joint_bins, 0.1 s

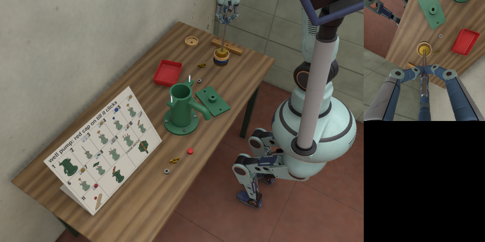R joints 16 2 102 3 66 -19, 397 -108 1051, 0 0 -100, 100 4 0, 6, tips 0 -10 146, 9 4 146, -11 8 147. Torso joints 210. Base. Camera -79 982 1897, 32 -50 -80, -84 -54 0

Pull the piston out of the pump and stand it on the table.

128 132 134 129 119 128 36 128 128 128 128 128 128 128 128 128 128 128 128 128
